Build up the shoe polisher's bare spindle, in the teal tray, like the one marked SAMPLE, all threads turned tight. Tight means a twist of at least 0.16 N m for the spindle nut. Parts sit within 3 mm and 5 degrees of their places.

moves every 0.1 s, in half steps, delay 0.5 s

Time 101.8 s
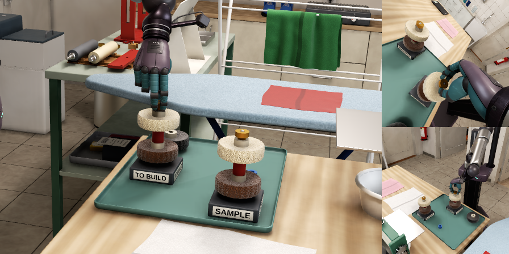C520 R489606581500600500513500401026t514523624i525565625m507564625r490543556l478541551e407506594

R497498499501402497500l500500502
R497498499501418497500
R499498498501426497500
R499496498499432498500
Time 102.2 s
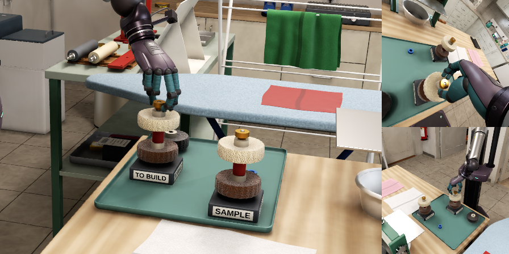C520 R489606581499600500577501436034t515522624i524572625m507572625r490540563l478539556e397500580

R501496496499438498500
R499496496499440498500e512502440
R499498496501440497500
R499498498502436499500
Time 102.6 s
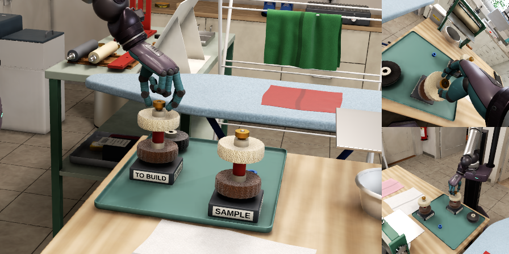C520 R489606582498600500599502484033t515523624i524571625m507571625r490540566l478539559e394498571

R499498498502428499500e526512425
R502496499502420499500
R500496500502410499500
R500496500503392497500
